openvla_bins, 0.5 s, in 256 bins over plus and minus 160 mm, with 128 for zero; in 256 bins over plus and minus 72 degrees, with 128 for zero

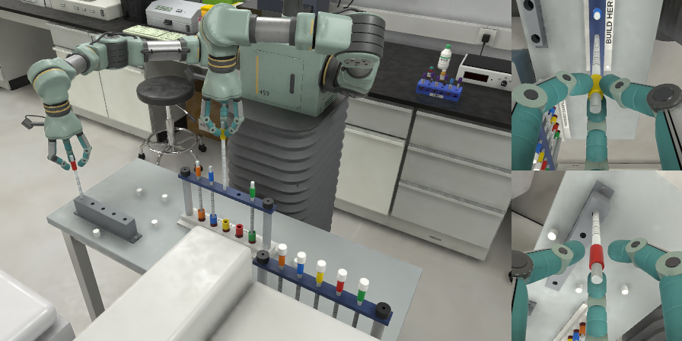R -497 -24 1157, -1 82 57, 51 -48 71, 24, tips 0 -20 146, 17 10 147, -17 10 147. L -76 -96 997, -3 82 57, 2 -57 82, 8, tips 0 11 146, 11 -6 146, -10 -6 146. Base. Camera 831, 1 -82 -57

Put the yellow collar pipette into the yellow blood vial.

128 128 128 128 128 128 43 128 128 128 128 128 128 128 128 128 128 151 144 128 128 128 0 128 128 128 128 128 128 128 128 128 128 128 128
